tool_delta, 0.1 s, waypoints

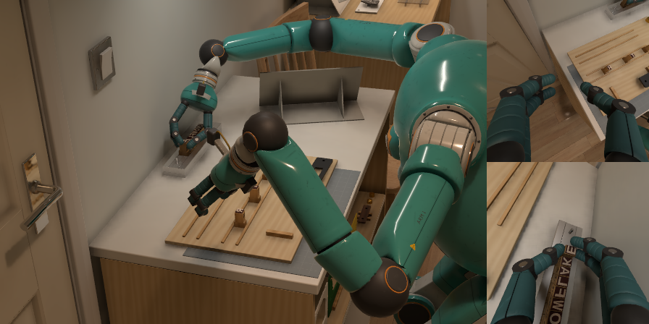R -175 887 1689, -31 69 -65, -93 -35 7, 10, tips 0 -13 145, 12 12 146, -12 16 147. L -86 763 1226, -41 79 46, 75 0 66, 38, tips 0 28 145, 12 -27 146, -12 -27 146. Base. Camera 943, -2 49 87, 100 4 0

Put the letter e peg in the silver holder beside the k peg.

R495497505500500500490t500504498i500500500m500493498 L500500500500500500501t500500500i500500500m500500500 B500501500
